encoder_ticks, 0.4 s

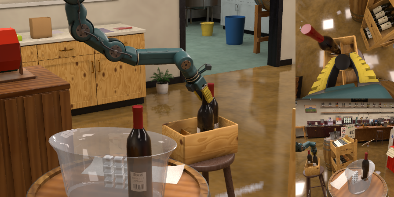R joints -78 9 32 46 14 -55 155, 129 549 91, -8 56 -83, 99 15 1, 27. Torso joints 557. Base. Camera 1910 -641 723, -86 43 -28, 46 89 -3
1158,2148,2416,2573,2203,1419,3809,27,557,0,0,2048

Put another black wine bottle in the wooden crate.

1159,2156,2407,2563,2203,1427,3807,6,557,0,0,2048
